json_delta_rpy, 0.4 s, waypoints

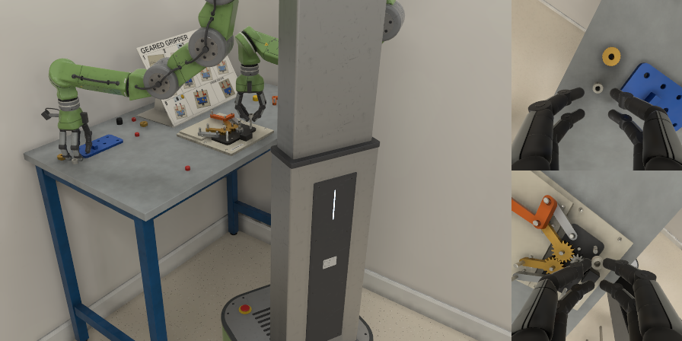R 312 14 79, 0 -1 -100, -47 -88 1, 14, tips 18 -14 147, 18 16 147, -18 12 146, -18 -11 146. L 380 576 39, 0 0 -100, 82 -57 0, 36, tips 19 26 146, 18 -26 146, -18 -26 146, -18 26 147. Base. Camera -1185 742 776, 79 -39 -48, -45 -89 -1

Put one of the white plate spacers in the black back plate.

{"right": {"position": {"x": -38.1, "y": 96.2, "z": -1.3}, "rotation": {"roll": 1.0, "pitch": 0.2, "yaw": -0.5}, "grip": 0.00, "thumb": {"thumb_x": 0.0, "thumb_y": 3.0, "thumb_z": -1.0}, "index": {"index_x": 0.0, "index_y": -3.7, "index_z": -0.9}, "middle": {"middle_x": 0.0, "middle_y": -0.1, "middle_z": 0.0}, "ring": {"ring_x": 0.0, "ring_y": 0.1, "ring_z": 0.0}}, "left": {"position": {"x": -0.6, "y": -0.1, "z": 0.2}, "grip": 0.28, "thumb": {"thumb_x": 0.0, "thumb_y": -0.2, "thumb_z": 0.0}, "index": {"index_x": 0.0, "index_y": -0.3, "index_z": 0.1}, "middle": {"middle_x": 0.0, "middle_y": -0.7, "middle_z": -0.2}, "ring": {"ring_x": 0.0, "ring_y": 0.3, "ring_z": 0.1}}, "base": {"forward": -0.3, "left": -0.5, "turn_left": 0.0}}
